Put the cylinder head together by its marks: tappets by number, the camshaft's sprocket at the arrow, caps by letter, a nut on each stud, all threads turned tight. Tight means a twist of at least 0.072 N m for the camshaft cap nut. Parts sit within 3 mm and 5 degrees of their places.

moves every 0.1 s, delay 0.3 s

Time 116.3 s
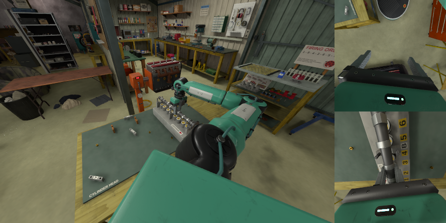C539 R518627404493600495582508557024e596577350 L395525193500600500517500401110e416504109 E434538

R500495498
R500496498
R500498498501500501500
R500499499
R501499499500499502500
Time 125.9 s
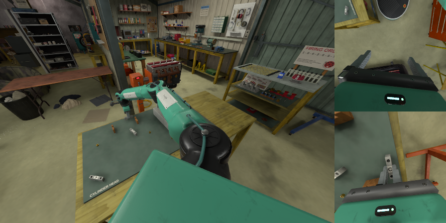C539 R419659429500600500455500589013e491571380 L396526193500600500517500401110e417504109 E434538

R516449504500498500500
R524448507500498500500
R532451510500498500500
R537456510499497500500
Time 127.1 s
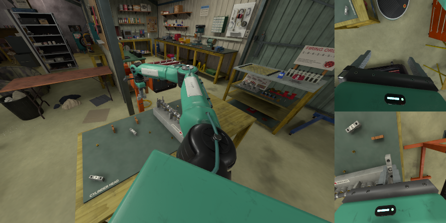C539 R451615439499600500448499586013e527553385 L395525193500600500517500401110e417504109 E434538

R549496515
R544502513500498500500
R530510508500498500500
R518516504
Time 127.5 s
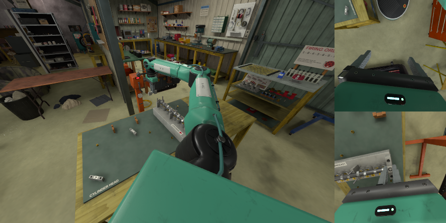C539 R472608446500600500445500583013e541554383 L395525193500600500517500401110e416504109 E434538

R507516501
R502511499
R500505499
R500501498
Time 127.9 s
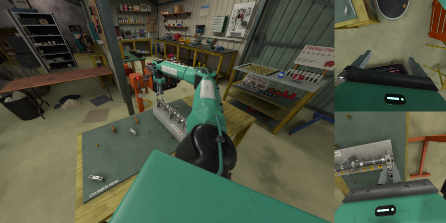C539 R486613451500600500443500582013e548557382 L395525193500600500517500401110e416504109 E434538

hold
hold
hold
hold
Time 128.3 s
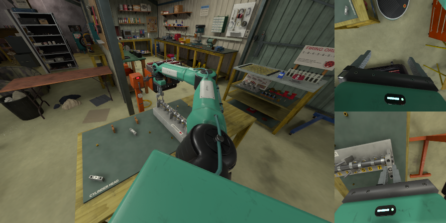C539 R486616451500600500443500582013e549557382 L395525193500600500517500401110e416504109 E434538

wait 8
R500500498
R500501498
R501503499
R501503499
R501504499
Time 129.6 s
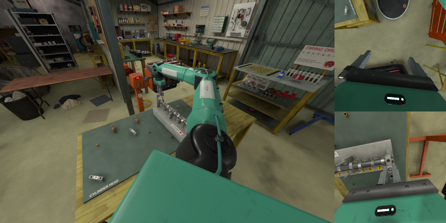C539 R486616451500600500443500582013e549557382 L395525193500600500517500401110e416504109 E434538

R500504499
R500504499
R501503498
R501503498
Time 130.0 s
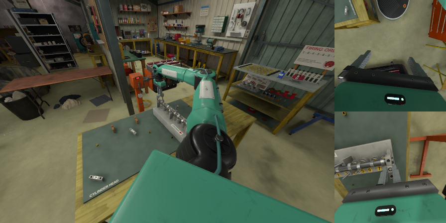C539 R486619451500600500443500582013e549557382 L395525193500600500517500401110e416504109 E434538

R501504498
R500504499
R500504499
R500503499
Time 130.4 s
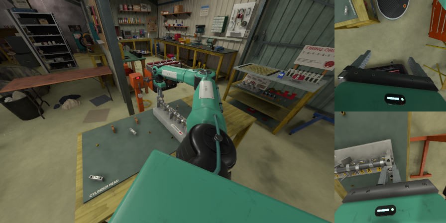C539 R486621451500600500443500582013e548558382 L395525193500600500517500401110e416504109 E434538

R501504498
R501504498
R501504498
R500503499
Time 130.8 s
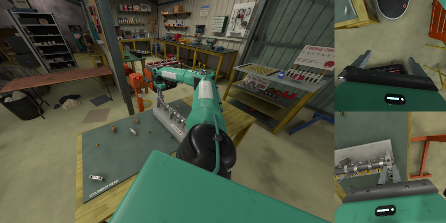C539 R486623451500600500443500582013e548558382 L395525193500600500517500401110e416504109 E434538

R500503499
R500503498
R501503498
R501503498
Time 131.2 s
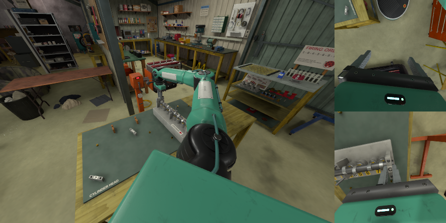C539 R486625451500600500443500582013e548558382 L395525193500600500517500401110e416504109 E434538

R500502499
R500501499
hold
hold
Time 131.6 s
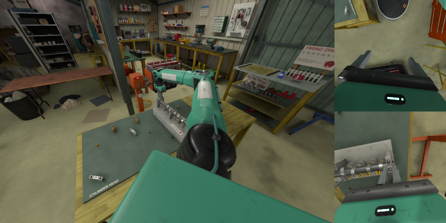C539 R486627451500600500443500582013e548559382 L395525193500600500517500401110e416504109 E434538

R500499499
hold
hold
hold
hold
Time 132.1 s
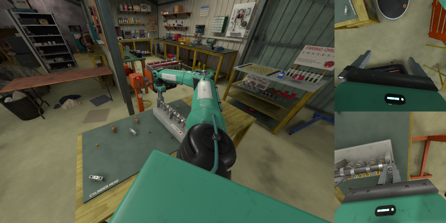C539 R486627451500600500443500582013e547559382 L395525193500600500517500401110e416504109 E434538

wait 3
R500498499500500500510
R500498499500500500509
hold
R501495498
R502490498
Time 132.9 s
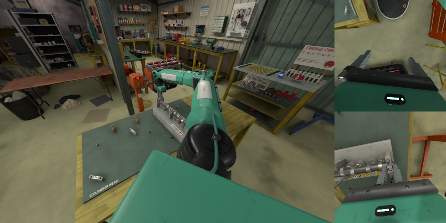C539 R486627451500600500443500582023e547559382 L395525193500600500517500401110e416504109 E434538

R498484493501503500500
R492479486500507500508
R485479479500512500500
R480483473500516500500
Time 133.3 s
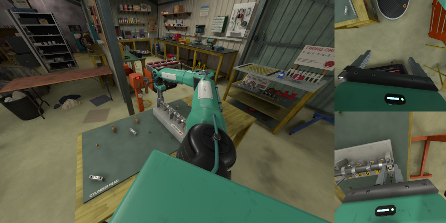C539 R486625451500600500443500582022e548558382 L395525193500600500517500401110e416504109 E434538

R477488468500518500500
R475491465500519500500
R474495464500519500500
R473498463500519501500
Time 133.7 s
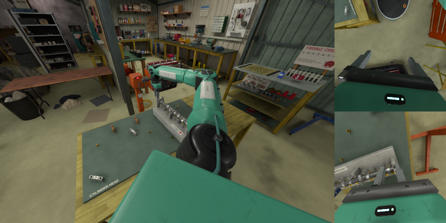C539 R479618442500600500459500591030e550558382 L395525193500600500517500401110e416504109 E434538

R472501462500519501500
R472503461499519500500
R472506461499519500500e485495503
R471509462500519500500e485494503
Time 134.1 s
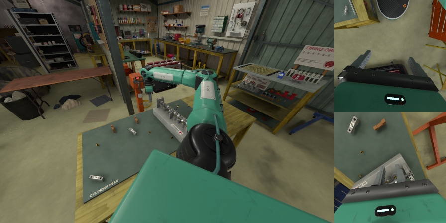C539 R467617427500600501486499599030e549558382 L395525193500600500517500401110e416504109 E434538

R472511463500519501500
R473514463500519501500
R475517466500519500500
R475521467500519500500
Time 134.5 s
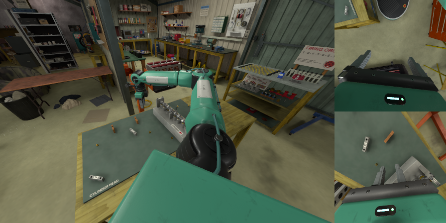C539 R455620412500600501513499599030e545556383 L395525193500600500517500401110e416504109 E434538

R478525469499519500500
R481529472499519501500
R483533476500519501500e477502502
R487537482500518501500
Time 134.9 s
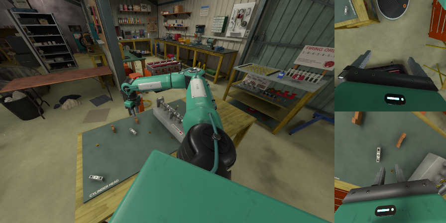C539 R446627400500600501537499593030e536556385 L395525193500600500517500401110e416504109 E434538

R492536488500514500500
R496533493500508500500
R498524496500504501500
R500515499
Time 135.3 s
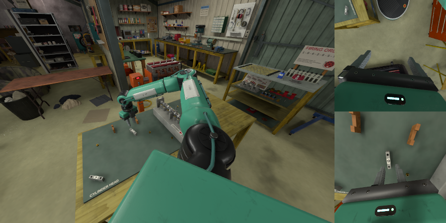C539 R439641390500600500560500580030e527558386 L395525193500600500517500401110e416504109 E434538

R501506499
R501502499
R501501499
hold
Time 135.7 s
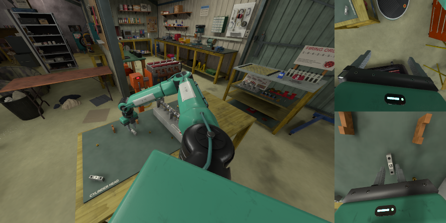C539 R437652388500600500567500575030e524561386 L395525193500600500517500401110e417504109 E434538

hold
hold
hold
hold
hold
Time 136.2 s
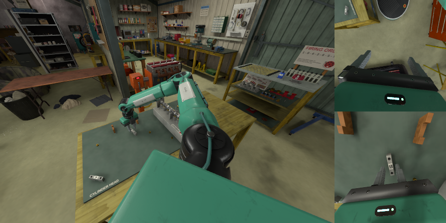C539 R437653388500600500566500575030e523561386 L395525193500600500517500401110e417504109 E434538

hold
R501499500
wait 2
R501500499
R501505499
R502510499
R502512499
R501510499
R501506499
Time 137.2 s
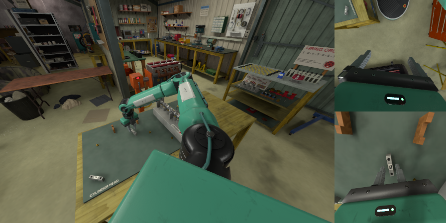C539 R438655388500600500566500575030e523561386 L395525193500600500517500401110e416504109 E434538

hold
hold
R501498499501500500470
hold
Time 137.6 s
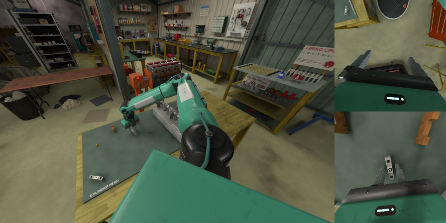C539 R438659388500600500566500575030e522563386 L395525193500600500517500401110e417504109 E434538

hold
hold
hold
hold
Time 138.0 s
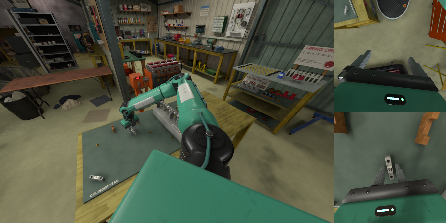C539 R438659388500600501566500575030e522563386 L395525193500600500517500401110e416504109 E434538

hold
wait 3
R501493499
R501485500500501500500
R503472500500505500500e507490501
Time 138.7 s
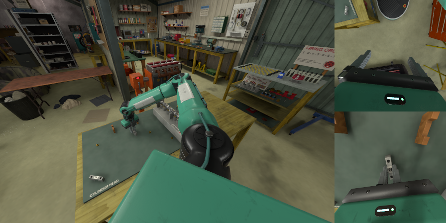C539 R438659388500600501566500575013e522563386 L395525193500600500517500401110e416504109 E434538

R506463501500509500500e512488499
R510460502500514500500e517488499
R514464503499517499500
R517466505499519500500
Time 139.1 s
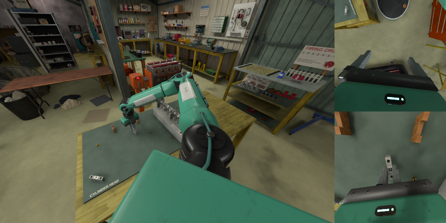C539 R439651389500600501570500572013e524561385 L395526193500600500517500401110e417505109 E434538

R520469506500519500500
R523470507500519500500
R525472507500519499500
R527474508500519500500
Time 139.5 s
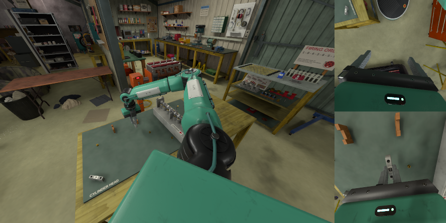C539 R443638390500600500583500555013e533557385 L395525193500600500517500401110e417504109 E434538

R528475509500519500500
R530477509500520500500
R531479509500520500500
R532480509500519500500
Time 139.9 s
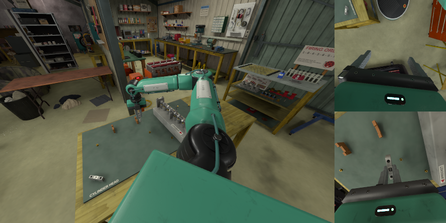C539 R455625394500600500596500527013e545557383 L395525193500600500517500401110e416504109 E434538

R532481510500519499500
R533483510500519499500
R533485510500519500500
R534486510500519500500
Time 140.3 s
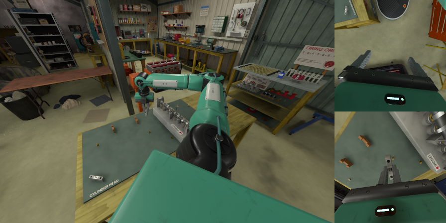C539 R467617398500600500600500499013e557560379 L395525193500600500517500401110e416504109 E434538

R535487510500519500500
R534489510500519500500
R534491510500519499500e519512488
R533492510500519499500
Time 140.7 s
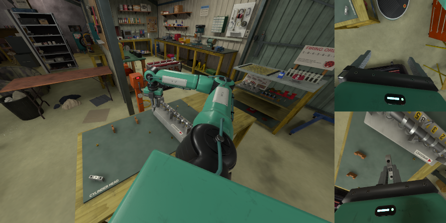C539 R479611403500600500597500474013e568563374 L395525193500600500517500401110e416504109 E434538

R532494510500519500500
R532496510500519500500
R532498509500519500500
R529502508500519500500
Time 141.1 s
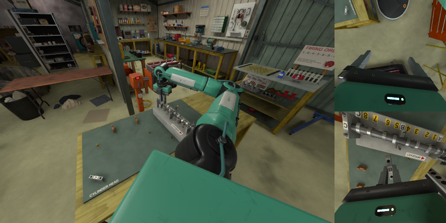C539 R495607408500600500584500446013e577568369 L395525193500600500517500401110e416504109 E434538

R527507507500518500500
R520513505500513499500e510507491
R512517503501508499500e506506494
R505515501
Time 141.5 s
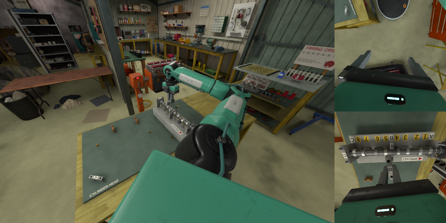C539 R507608412500600499566500425013e584571364 L395525193500600500517500401110e416504109 E434538

R502510499
R501505499
R501502499
hold
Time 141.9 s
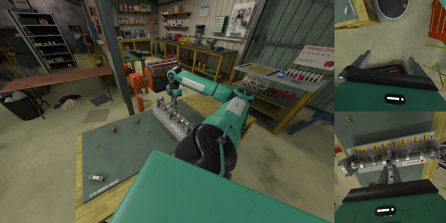C539 R512615414501600500558500418013e587573361 L395525193500600500517500401110e416504109 E434538

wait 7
R500500498
R500501498500501500500
R501503498
R501504498
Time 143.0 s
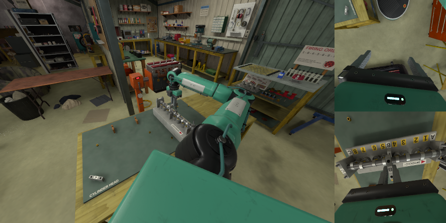C539 R512616414501600500558500418013e587573361 L395525193500600500517500401110e416504109 E434538

R501504498
R501504498
R501504498
R500504499
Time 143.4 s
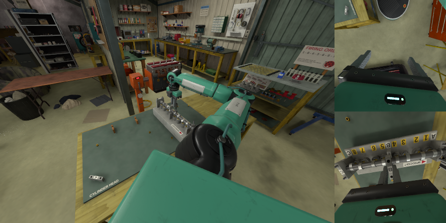C539 R512618414501600500557500418013e587573360 L395525193500600500517500401110e416504109 E434538

R500503499
R500503499
R501504499
R501504498
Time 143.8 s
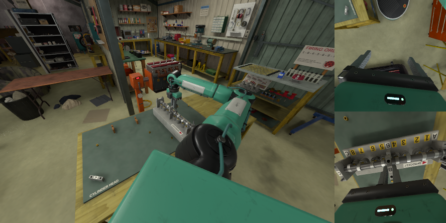C539 R512620413501600500557499418013e588573360 L395525193500600500517500401110e416504109 E434538

R501504498
R500504499
R500504499
R500504499e498504501
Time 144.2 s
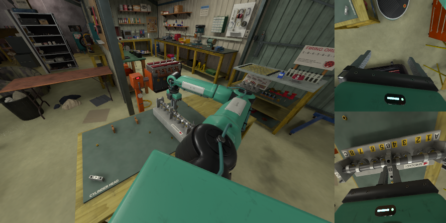C539 R512622413501600500557500418013e588573360 L395525193500600500517500401110e416504109 E434538

R501504498e498503501
R501504498e500501500
R501503499
R500503499
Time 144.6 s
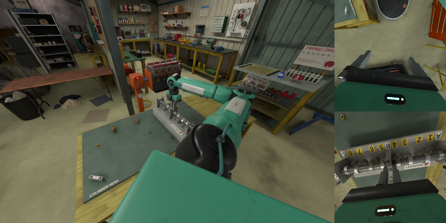C539 R512624413501600500557500418013e588573360 L395525193500600500517500401110e416504109 E434538

R500503499
hold
R501500499
hold
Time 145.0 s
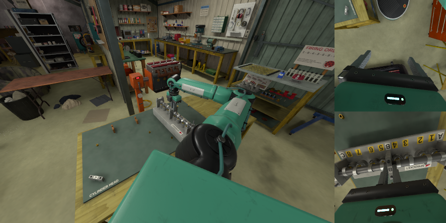C539 R512626413501600500557500418013e588573360 L395525193500600500517500401110e416504109 E434538

hold
R501500498500500500510
R501500498500500500509
hold
hold
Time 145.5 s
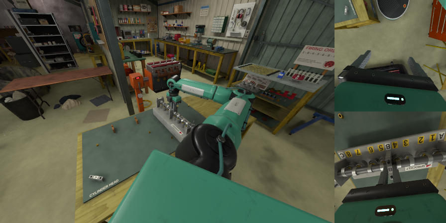C539 R512627414501600500557500418013e588573360 L395525193500600500517500401110e416504109 E434538

R500495499
R500489499
R496482495500497500500
R490476488500493500500
R483475481500488500508e494500505
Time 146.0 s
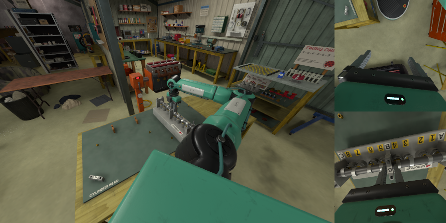C539 R512627413501600500557500418022e588573360 L395525193500600500517500401110e416504109 E434538

R478480476500484500500e493500506
R475486473500481500500e489497509
R473491471499480500500e489494510
R473494471499481500500e489493510
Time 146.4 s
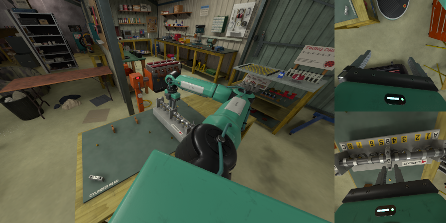C539 R509620411501600500562500422023e587572361 L395525193500600500517500401110e416504109 E434538

R471495470500480500500e485493512
R470496468500480501500e484493512
R470498467500480501500e482491513
R469499467500480500500e478490515
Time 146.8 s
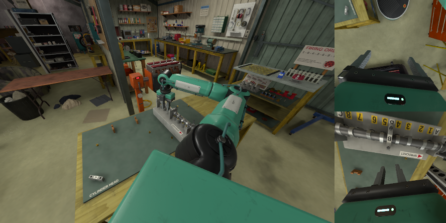C539 R499615400501600500581499441030e583571365 L395525193500600500517500401110e416504109 E434538

R469500467500481500500
R468500467499481501500
R469503466499480500500
R469503467500480500500
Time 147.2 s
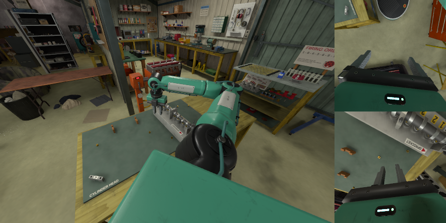C539 R484614385501600500596499471030e575567370 L395525193500600500517500401110e416504109 E434538

R468503466500481501500
R468504466499481501500
R468505466499480500500
R468506466500480500500
